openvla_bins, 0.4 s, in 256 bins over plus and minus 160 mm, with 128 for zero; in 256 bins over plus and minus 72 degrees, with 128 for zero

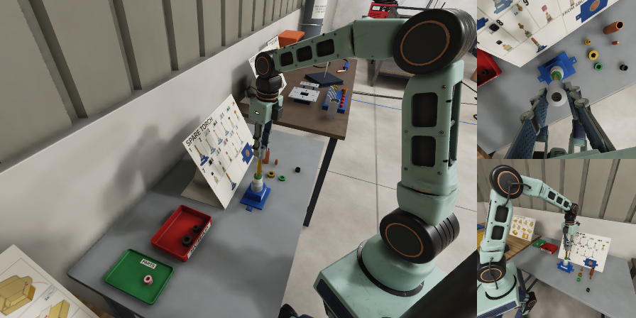R 76 -37 831, -4 78 62, 62 -47 63, 32. Base. Camera 721, 3 -78 -62

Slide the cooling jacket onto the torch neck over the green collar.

128 133 132 128 128 128 49 128 128 128
